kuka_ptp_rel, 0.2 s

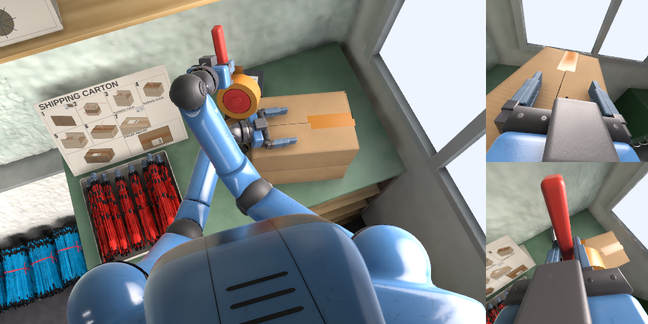R joints -35 47 99 -48 -110 11, 635 -13 505, 67 -39 -64, -27 -92 28, 26. L joints -22 26 63 80 -63 -85, 575 -192 243, 9 -98 -16, -100 -9 1, 94. Torso joints 741. Base. Camera 15 24 1416, 37 -5 -93, -14 -99 0

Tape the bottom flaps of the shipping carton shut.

R: PTP_REL {A1 0.25, A2 -0.09, A3 -0.08, A4 0.22, A5 0.22, A6 0.04}
R: GRIP(0.0)
